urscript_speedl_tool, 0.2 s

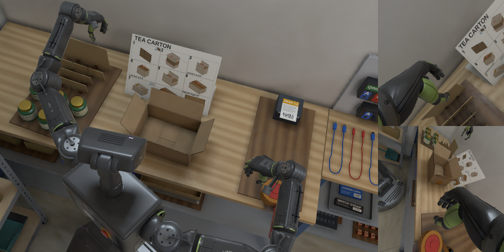R 337 1340 599, 0 100 -1, -68 1 73, 30, tips 15 24 124, 21 69 125, 4 69 125, -12 70 121, -28 72 109. L -310 1287 1238, 0 100 -1, -57 -1 -82, 44, tips 15 -17 125, 23 -76 125, 6 -76 126, -10 -40 66, -22 -39 59. Base. Camera 1582, 6 85 52, 100 -7 0

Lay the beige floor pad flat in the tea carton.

speedl(in_tool([0.000, 0.000, 0.000, 0.00, 0.00, 0.00]), a=5) # right
rq_move(176) # right
set_thumb([0.000, 0.000, 0.000]) # right
set_index([0.000, 0.000, 0.000]) # right
set_middle([0.000, 0.000, 0.000]) # right
set_ring([0.000, 0.000, 0.000]) # right
set_little([0.000, 0.000, 0.000]) # right
speedl(in_tool([-0.209, 0.008, 0.095, 0.00, 0.01, -0.64]), a=5) # left
rq_move(137) # left
set_thumb([0.000, 0.000, 0.000]) # left
set_index([0.000, 0.000, 0.000]) # left
set_middle([0.000, 0.000, 0.000]) # left
set_ring([0.000, 0.000, 0.000]) # left
set_little([0.000, 0.000, 0.000]) # left
set_base([0.000, 0.000, 0.00])
